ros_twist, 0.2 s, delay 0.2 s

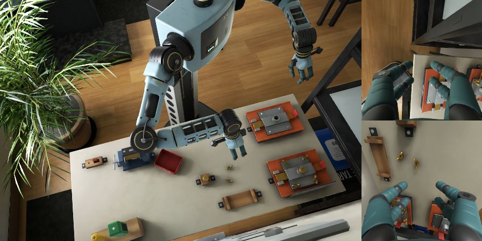R 389 -221 126, 24 1 -97, -82 54 -20, 54, tips 19 -35 131, 19 35 131, -19 35 131, -19 -34 131. L 430 248 152, 28 0 -96, 82 -51 24, 33, tips 19 25 131, 19 -24 131, -19 -24 131, -19 24 131. Base. Camera 483 -593 1138, -32 30 -90, 78 63 -7

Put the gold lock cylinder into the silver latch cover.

right_twist: {linear: {x: -0.053, y: -0.216, z: -0.040}, angular: {x: 0.01, y: 0.39, z: 0.08}}
right_gripper: {position: 0.054}
right_thumb: {thumb_x: 0.000, thumb_y: 0.000, thumb_z: 0.000}
right_index: {index_x: 0.000, index_y: 0.000, index_z: 0.000}
right_middle: {middle_x: 0.000, middle_y: 0.000, middle_z: 0.000}
right_ring: {ring_x: 0.000, ring_y: 0.000, ring_z: 0.000}
left_twist: {linear: {x: 0.000, y: 0.000, z: 0.000}, angular: {x: 0.00, y: 0.00, z: 0.00}}
left_gripper: {position: 0.033}
left_thumb: {thumb_x: 0.000, thumb_y: 0.000, thumb_z: 0.000}
left_index: {index_x: 0.000, index_y: 0.000, index_z: 0.000}
left_middle: {middle_x: 0.000, middle_y: 0.000, middle_z: 0.000}
left_ring: {ring_x: 0.000, ring_y: 0.000, ring_z: 0.000}
cmd_vel: {linear: {x: 0.000, y: 0.000}, angular: {z: 0.00}}
